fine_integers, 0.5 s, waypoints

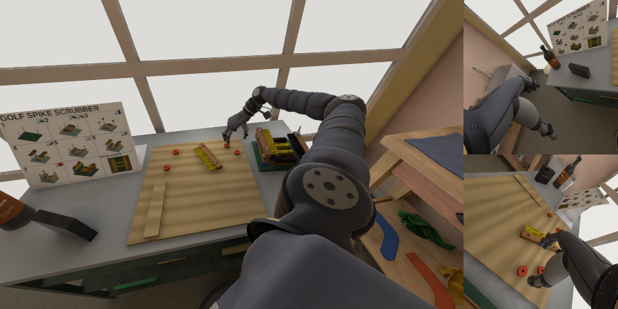R 442 -544 132, 5 -4 -100, 54 84 0, 72, tips 15 3 124, 24 90 126, 6 91 125, -10 40 66, -22 40 58. L 400 303 462, 0 0 -100, -100 0 0, 96, tips 15 12 123, 21 -106 124, 4 -106 125, -13 -107 122, -28 -104 102. Base. Head -52 44. Camera 100 -65 604, 44 -57 -70, -79 -61 0
44174,-54407,13206,8623,29572,-305,7217,1515,311,12436,2368,8996,12564,645,9060,12547,-990,4033,6576,-2181,3994,5840,40010,30314,46197,-22224,22196,-9,9600,1500,1195,12309,2112,-10564,12424,400,-10617,12530,-1257,-10692,12153,-2816,-10435,10223,0,0,0,-9132,7751

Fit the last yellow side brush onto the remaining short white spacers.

55240,-43958,6044,4646,29687,-274,7246,1537,317,12435,2363,8979,12560,641,9080,12548,-991,4040,6622,-2082,3894,5937,40074,30345,46168,-22231,22202,-10,9600,1499,1195,12310,2112,-10563,12425,400,-10616,12531,-1257,-10692,12153,-2817,-10435,10223,-1,0,-3,-9126,7752
